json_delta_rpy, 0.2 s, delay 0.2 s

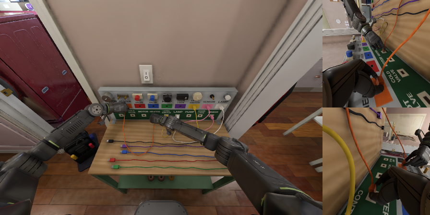R 626 46 862, 81 3 -59, -2 100 2, 5, tips 13 27 104, 13 53 105, 5 38 53, -9 35 47, -18 35 43. L 628 235 960, 78 0 -62, -2 100 -3, 5, tips 14 -27 104, 14 -52 105, 6 -37 53, -9 -35 48, -18 -34 43. Base. Head 0 45. Camera 132 1 1462, 71 0 -71, 0 -100 0

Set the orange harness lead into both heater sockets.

{"right": {"position": {"x": 4.3, "y": -0.4, "z": 0.2}, "grip": 0.00, "thumb": {"thumb_x": -0.9, "thumb_y": 0.7, "thumb_z": -0.1}}, "left": {"position": {"x": 3.8, "y": -0.3, "z": 0.0}, "grip": 0.00, "index": {"index_x": -0.2, "index_y": 0.9, "index_z": -1.0}, "ring": {"ring_x": 0.2, "ring_y": -1.5, "ring_z": -0.3}}}
